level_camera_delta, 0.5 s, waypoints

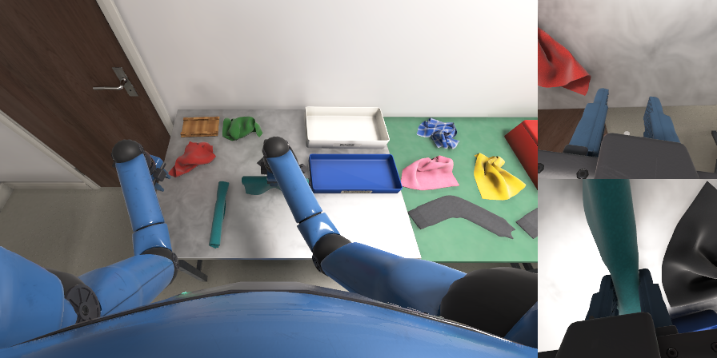R 20 776 441, 0 99 12, 2 -12 99, 25. L -382 754 419, 1 99 15, -32 14 -94, 40. Base. Head 0 60. Camera 865, 0 87 50, 100 0 0

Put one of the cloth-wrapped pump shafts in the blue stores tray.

R570470517485500500493 L500500500 B500500500
